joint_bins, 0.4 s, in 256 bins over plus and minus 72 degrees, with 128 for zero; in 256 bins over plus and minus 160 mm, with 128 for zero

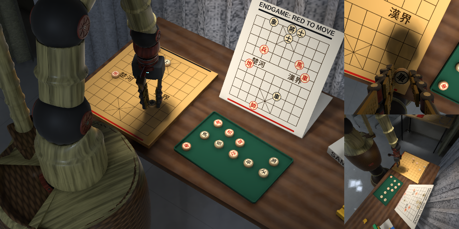R joints -37 17 48 99 -2 16 -9, 384 268 121, 0 -1 -100, 74 -67 1, 28. Torso joints 363. Base. Camera -164 -852 1449, 32 58 -75, 86 -51 -3

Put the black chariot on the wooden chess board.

114 142 127 114 127 129 118 0 128 128 128 128
